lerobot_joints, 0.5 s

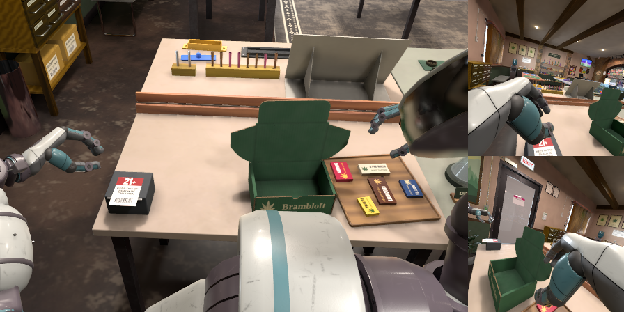R joints 58 50 -33 100 99 -49 -20, 734 -171 1024, 5 56 -83, 67 60 44, 65, tips 21 16 153, 30 100 155, 6 101 155. L joints 20 46 32 88 105 -67 -14, 622 601 1021, 30 -73 -61, -93 -7 -37, 22, tips 22 -38 151, 30 -79 153, 6 -82 153. Torso joints 490. Base. Camera -138 244 1686, 76 0 -65, 2 -100 3
{"right_j1.pos": 58.1, "right_j2.pos": 49.7, "right_j3.pos": -32.9, "right_j4.pos": 100.3, "right_j5.pos": 99.5, "right_j6.pos": -49.1, "right_j7.pos": -20.2, "right_grip.pos": 54, "right_thumb_x.pos": 21.5, "right_thumb_y.pos": 15.8, "right_thumb_z.pos": 153.2, "right_index_x.pos": 29.7, "right_index_y.pos": 100.3, "right_index_z.pos": 154.8, "right_middle_x.pos": 5.9, "right_middle_y.pos": 101.1, "right_middle_z.pos": 154.5, "left_j1.pos": 19.5, "left_j2.pos": 46.3, "left_j3.pos": 31.9, "left_j4.pos": 88.0, "left_j5.pos": 105.2, "left_j6.pos": -67.0, "left_j7.pos": -14.5, "left_grip.pos": 19, "left_thumb_x.pos": 22.3, "left_thumb_y.pos": -38.1, "left_thumb_z.pos": 151.4, "left_index_x.pos": 29.7, "left_index_y.pos": -79.1, "left_index_z.pos": 153.2, "left_middle_x.pos": 6.0, "left_middle_y.pos": -82.5, "left_middle_z.pos": 153.4, "t1.pos": 490.4, "forward.pos": 0.0, "left.pos": 0.0, "turn_left.pos": 0.0}

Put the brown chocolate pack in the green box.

{"right_j1.pos": 61.5, "right_j2.pos": 46.9, "right_j3.pos": -35.6, "right_j4.pos": 93.0, "right_j5.pos": 99.5, "right_j6.pos": -60.0, "right_j7.pos": -42.9, "right_grip.pos": 55, "right_thumb_x.pos": 21.6, "right_thumb_y.pos": 15.4, "right_thumb_z.pos": 153.3, "right_index_x.pos": 29.7, "right_index_y.pos": 101.0, "right_index_z.pos": 154.9, "right_middle_x.pos": 5.9, "right_middle_y.pos": 101.3, "right_middle_z.pos": 154.5, "left_j1.pos": 32.8, "left_j2.pos": 51.7, "left_j3.pos": 17.8, "left_j4.pos": 77.1, "left_j5.pos": 101.6, "left_j6.pos": -74.0, "left_j7.pos": -33.4, "left_grip.pos": 27, "left_thumb_x.pos": 21.5, "left_thumb_y.pos": -31.6, "left_thumb_z.pos": 152.7, "left_index_x.pos": 29.7, "left_index_y.pos": -83.6, "left_index_z.pos": 154.1, "left_middle_x.pos": 6.0, "left_middle_y.pos": -84.8, "left_middle_z.pos": 154.0, "t1.pos": 490.4, "forward.pos": 0.1, "left.pos": 0.2, "turn_left.pos": 0.0}
